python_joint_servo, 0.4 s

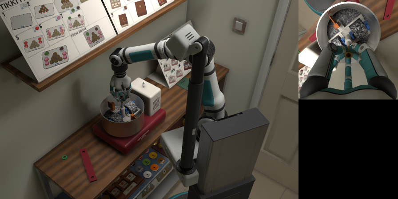R joints -42 9 106 0 64 13, 415 324 1118, 0 0 -100, 87 49 0, 17, tips 0 -15 145, 16 -5 146, 10 14 146, -11 14 146, -16 -5 145. Torso joints 701. Base. Camera -832 675 2286, 68 -28 -68, -37 -93 0
arm.servo_j([-0.737, 0.164, 1.854, 0.002, 1.120, 0.227])
arm.gripper.move(0.017)
arm.move_thumb(0.000, -0.015, 0.145)
arm.move_index(0.016, -0.005, 0.146)
arm.move_middle(0.010, 0.014, 0.146)
arm.move_ring(-0.011, 0.014, 0.146)
arm.move_little(-0.016, -0.005, 0.145)
torso.move(0.701)
base.move(0.000, 0.000, 0.000)

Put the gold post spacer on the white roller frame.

arm.servo_j([-0.737, 0.177, 1.868, 0.002, 1.094, 0.227])
arm.gripper.move(0.002)
arm.move_thumb(-0.001, -0.001, 0.137)
arm.move_index(-0.005, 0.005, 0.133)
arm.move_middle(-0.003, -0.003, 0.134)
arm.move_ring(0.005, -0.002, 0.133)
arm.move_little(0.003, -0.001, 0.134)
